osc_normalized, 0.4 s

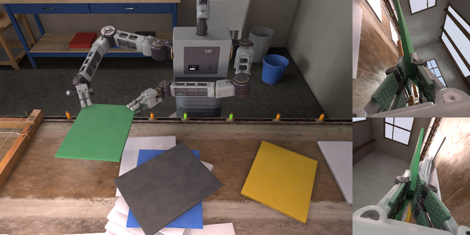R 504 -595 182, 91 42 5, 5 0 -100, 10. L 520 -361 181, 74 -67 3, -4 1 100, 10. Camera 1432 -109 1000, -72 -3 -69, -3 100 -1

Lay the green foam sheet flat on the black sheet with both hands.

[0.495, 0.303, 0.006, 0.006, 0.004, 0.176, 0.91, 0.231, 0.289, 0.006, 0.010, -0.011, 0.201, 0.90]
